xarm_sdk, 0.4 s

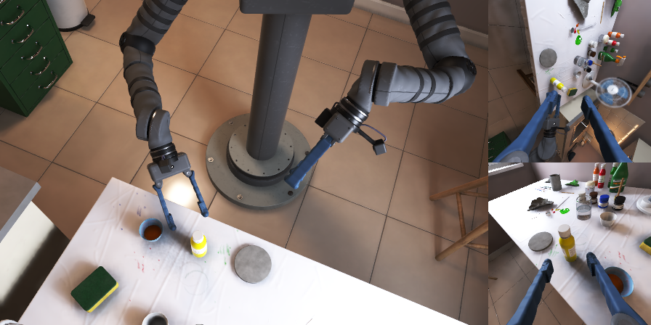R 617 -309 836, 75 31 -59, 38 -93 0, 72. L 614 -64 1053, 46 -58 -67, 60 -35 72, 51. Camera 1005 -249 1837, -48 8 -88, 6 100 6
right.set_servo_cartesian([617.2, -308.5, 836.3, -180.0, -54.0, 22.3])
right.set_gripper_position(495)
left.set_servo_cartesian([614.0, -64.3, 1053.2, 133.0, 10.7, 48.3])
left.set_gripper_position(353)

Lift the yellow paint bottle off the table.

right.set_servo_cartesian([653.0, -293.4, 815.0, -179.8, -56.9, 22.1])
left.set_servo_cartesian([613.8, -64.6, 1053.4, 132.9, 10.7, 48.3])
